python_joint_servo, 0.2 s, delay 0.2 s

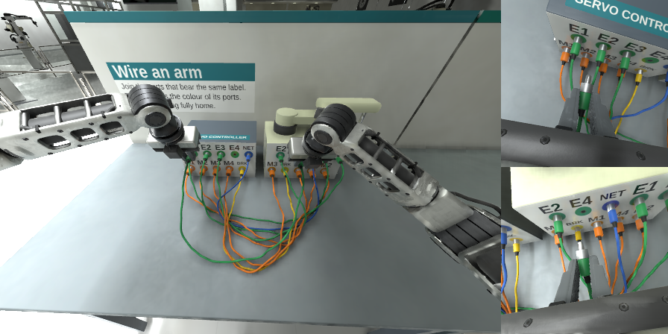R joints 57 29 -50 107 38 -98 50, 532 -127 172, 54 3 -84, 5 -100 0, 15. L joints 89 50 -85 108 66 -81 63, 521 212 189, 46 3 -89, 7 -100 0, 15. Torso joints 457. Base. Head 3 40. Camera 125 4 489, 76 4 -64, 5 -100 0
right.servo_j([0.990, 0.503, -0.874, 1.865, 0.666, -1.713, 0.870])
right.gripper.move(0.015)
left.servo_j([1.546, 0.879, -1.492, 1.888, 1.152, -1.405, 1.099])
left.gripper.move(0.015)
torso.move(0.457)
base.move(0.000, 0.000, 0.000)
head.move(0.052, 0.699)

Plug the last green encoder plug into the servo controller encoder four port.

right.servo_j([0.989, 0.470, -0.888, 1.703, 0.641, -1.623, 0.822])
right.gripper.move(0.000)
left.servo_j([1.522, 0.598, -1.522, 1.779, 1.086, -1.435, 1.235])
left.gripper.move(0.000)
